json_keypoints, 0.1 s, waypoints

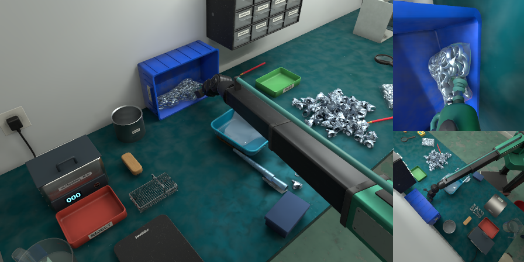R 1001 594 23, 53 57 -62, -36 -51 -78, 40. Camera -63 425 798, 72 12 -68, 13 -99 -4
{"arm": {"points": [937.5, 525.1, 97.8, 1012.1, 609.5, 46.7, 990.7, 578.8, -0.2]}}

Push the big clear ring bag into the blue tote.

{"arm": {"points": [928.1, 523.9, 110.2, 1002.1, 607.7, 57.1, 980.1, 576.3, 10.9]}}
